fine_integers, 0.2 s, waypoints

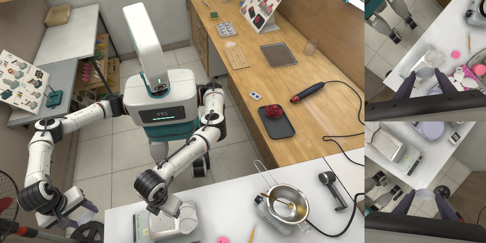R 543 -293 238, 0 0 -100, 59 -81 0, 68. L 542 12 237, 0 0 -100, 52 86 0, 64. Base. Camera 726 143 990, -60 -6 -80, 5 99 -12
54264,-29337,23753,29883,9660,-25,6793,54200,1163,23669,-8430,-30205,-54,6424,0,0,0

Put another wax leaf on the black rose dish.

54262,-29329,23769,29883,9660,-22,6561,54197,1119,23724,-8402,-30227,-64,6160,-6,-1,1
